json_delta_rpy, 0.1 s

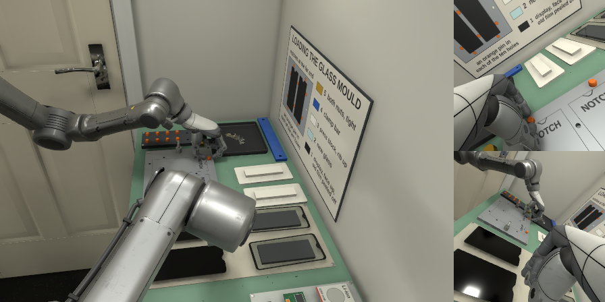R 639 -58 92, 2 12 -99, 17 98 12, 0, tips 22 47 87, 19 51 134, 7 47 80, -11 44 72. L 666 305 3, 5 -7 -100, -100 0 -5, 5, tips 17 -36 122, 18 -68 124, 7 -47 74, -11 -45 66. Base. Camera 581 -498 611, 14 80 -58, 99 -15 2

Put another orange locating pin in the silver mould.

{"left": {"position": {"x": -0.4, "y": 0.2, "z": 2.0}, "grip": 0.06}}
